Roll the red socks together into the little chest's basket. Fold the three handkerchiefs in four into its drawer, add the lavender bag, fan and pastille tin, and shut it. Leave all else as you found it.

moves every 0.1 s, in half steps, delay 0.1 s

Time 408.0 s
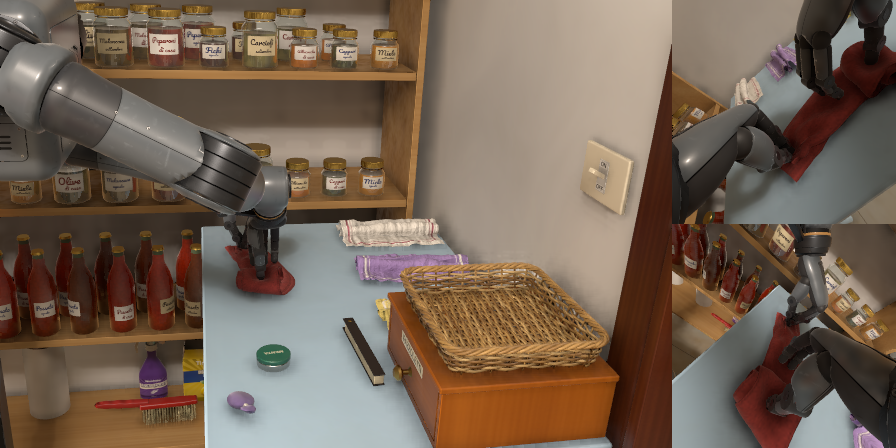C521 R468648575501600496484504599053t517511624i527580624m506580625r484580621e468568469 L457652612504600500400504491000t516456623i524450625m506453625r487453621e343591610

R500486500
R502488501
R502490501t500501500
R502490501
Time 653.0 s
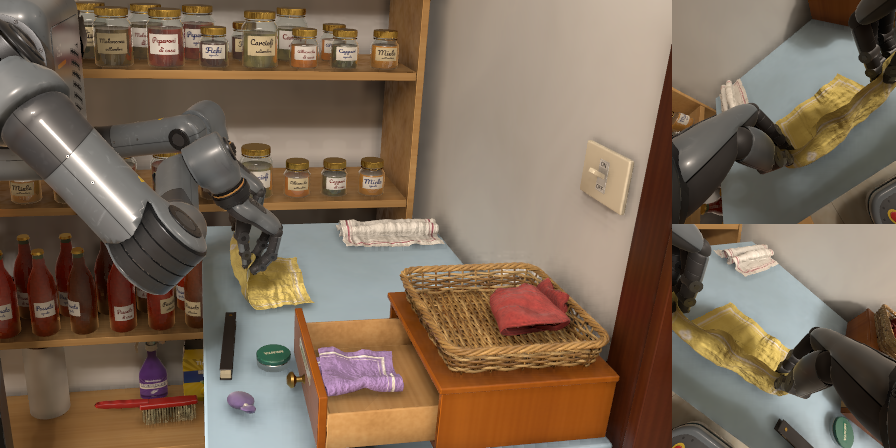C521 R469634548479598503594519528000t516539624i524550625m506550626r487547621e453585447 L460634593481598490403480488000t516460624i524449625m506451626r487453621e355597611

R540510509493502525500 L541512507495502526500
R538514508493502525500 L538516508496500524500
R536518507494500524500 L534518507496500524500
R532520508494500519500 L532518506497502523500
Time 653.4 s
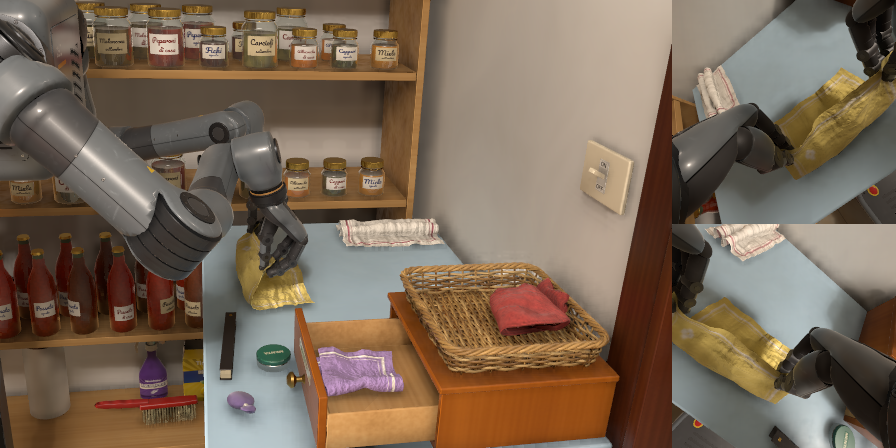C521 R477636549460592497588539526000t516539624i524550625m506550626r487547621e457583453 L467636595462592487409461490000t516460624i524448625m506451626r487453621e374600614

R530522507494500519500 L531522505497502521500
R528524506496500520500 L528526506498500519500
R526524505496500518500 L526526505499500517500
R523522503496500514500 L522522505500500515500
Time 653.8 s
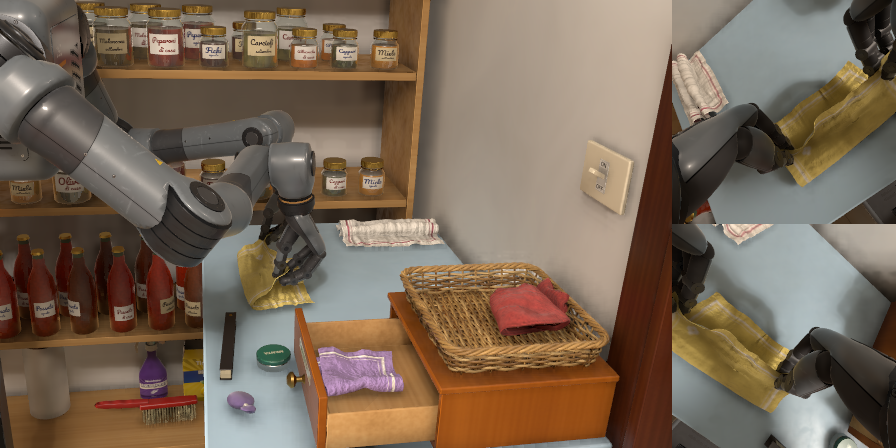C521 R483641551447584494581553524000t516539624i524550625m506550626r487547621e459582460 L473641596448584485416447491000t516460624i524448625m506451626r487453621e388599614

R514516502497500507500 L514516504500500511500
R508510501498502504500 L506510501
hold
R500500500500500500500
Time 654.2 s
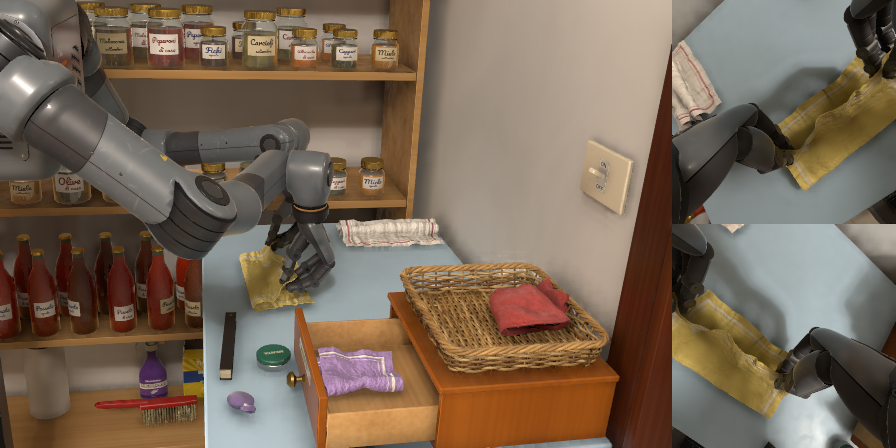C521 R485644551441581492578559523000t516540624i524550625m506550626r487547621e460581465 L476644597442580485420441492000t516460624i524448625m506451626r487453621e395599613

L500500500500500500500
L500500500
L500500500
R503504499 L504504502
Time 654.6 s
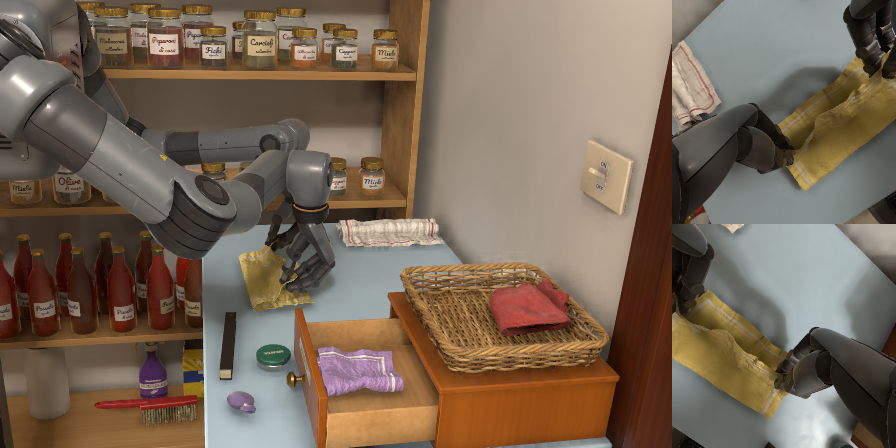C521 R485644551441581492578559523000t516540624i524550625m506550626r487547621e460581465 L476644597443580485420441492000t516460624i524448625m506451626r487453621e395599613

R506510501 L508510501
R510514502499500502500 L513514501
R512516503 L514516502499500502500
R514516502499500502500 L516516503
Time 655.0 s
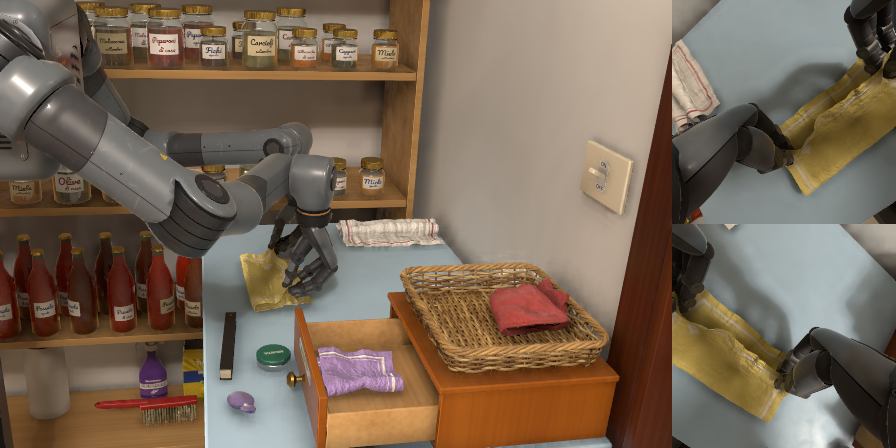C521 R487646552441580492577559522000t516540624i524550625m506550626r487547621e459581466 L478646597442580485420441492000t516460624i524448625m506451626r487453621e396599613

R514516502499500502500 L516516503501500503500
R513514501499500502500 L514514502501500503500
R510512502499500502500t502513496 L514512502499500502500
R510506502501500498500t502509497i500494498m500497498r500502500 L510508502499500497500t502490497i499506498m500502498r500498500
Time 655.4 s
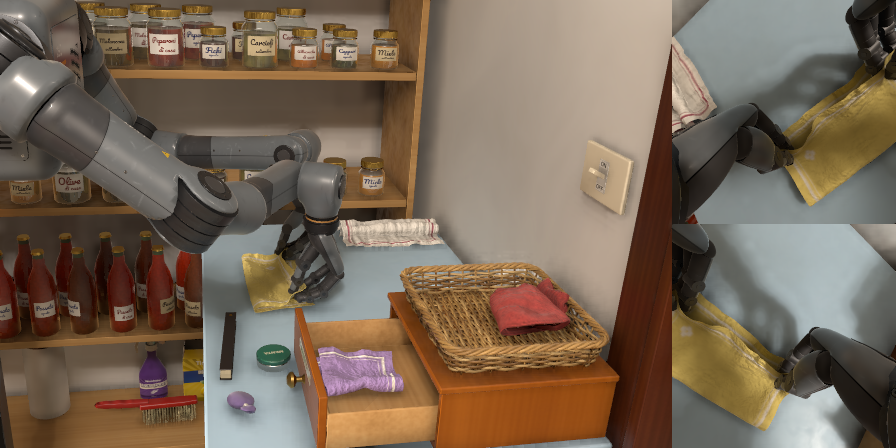C521 R490650552440579491576561522000t516540624i524551625m506550626r487547621e460581469 L481650598440579485421439492000t516460624i524448625m506451626r487453621e400598612

R508502501503500493500t501505498i500498499m500500498r500504500 L508502501501500492500t501495499i500503499m500500499r500496500
R504500500505500483500t501497499i501509500m500508499r499511501 L502500501503498484500t501504499i501492500m500492499r499490500
R500500500507500475500t501502499i500503500m500503499r500504500e498504466 L500498500502498475500t501499499i500499499m500497499r500496500
R498498499509500469500t502497500i501509499m500508500r499507500 L498498499504500467500t501505499i501491500m500492499r499493500
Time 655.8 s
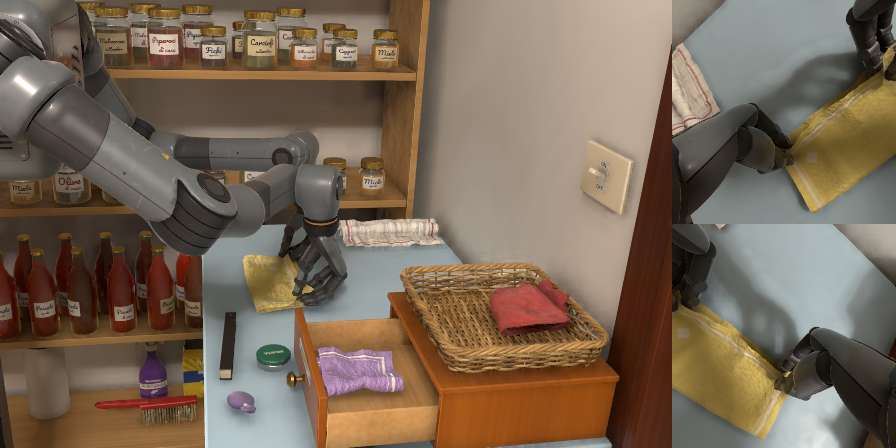C521 R492651552446584493581553524000t516538624i524553625m506554625r487554621e459582468 L483651598447584485416446491000t516461624i524446625m506446625r487446621e399599612

R498498499511500465500t501498500i500504499m500502500r500502500 L498498499504500462500t500502500i500498499m500498500r500498500
R498498499511500465500t500493500i501507500m500506500r499507500 L500498500503500464500t500507500i501494500m500494500r499493500
R497498501510500467500t500497500i500502500m500502500r500503500 L500498500504500467500t500503500i500499500m500498500r500497500
R497500501508500473500t500494500i500504500m500505500r499506500 L500500500504500471500t500506500i500495500m500495500r499494500
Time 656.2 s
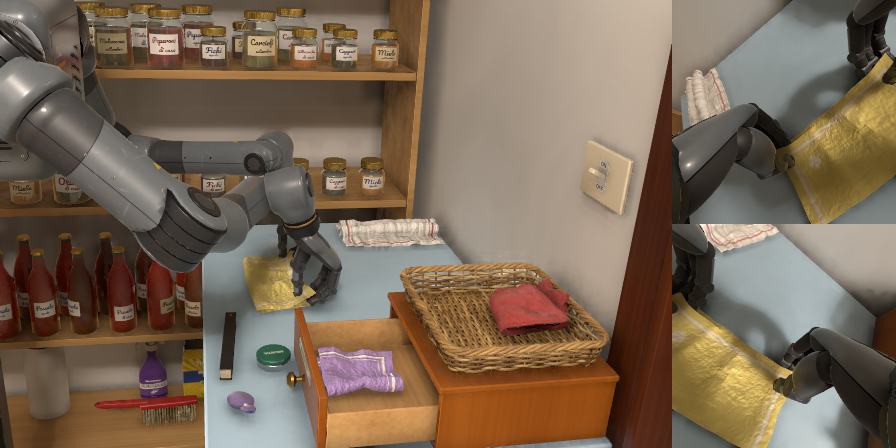C521 R492650553469595500592530527008t517535623i525560624m506559625r486559621e457584460 L484651598471595488405470490007t517465623i525441625m506441624r486441621e387601612

R500502500505500478500t500497500i500502500m500502500r500502500 L500502500502500477500t500503500i500498500m500498500r500498500
R503502499505500483500t500495500i500504500m500505500r500504500 L502502501502500481500t500505500i500496500m500495500r500495500
R502502501505500485500t500498500m500502500 L502500501501498483500t500502500i500498500m500497500r500498500
R502502501505500485500t500496500i500504500m500504500r500504500 L502502501500498485500t500504500i500496500m500496500r500496500
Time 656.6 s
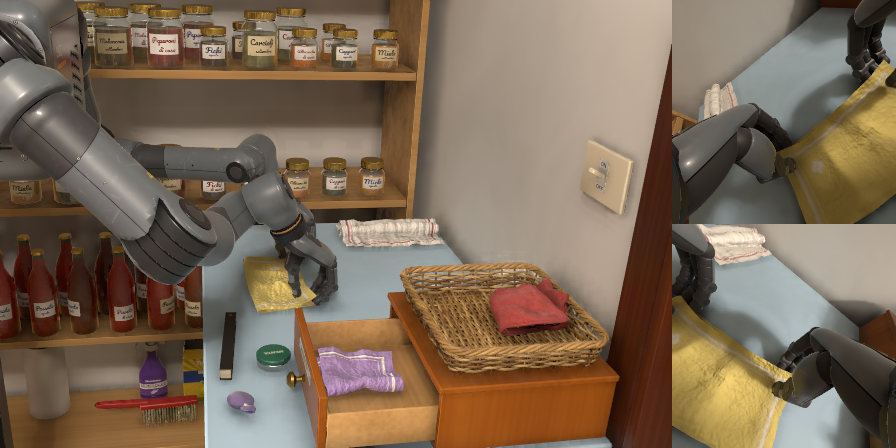C521 R493651553485599505595513528016t517530623i525563624m506563625r486563621e454586456 L485651598488599490401486490016t517470623i525437625m506437624r486436621e378602611

R502502501504500486500 L502502501502500486500
R501502498503500488500t500496500i500504500m500504500r500504500 L501500498501500487500t500504500i500496500m500496500r500496500
R501502498502500490500i500502500 L501500498500500489500m500498500
R502502501503500493500t500497500i500503500m500503500r500503500 L502500501501500492500t500503500i500497500m500497500r500497500
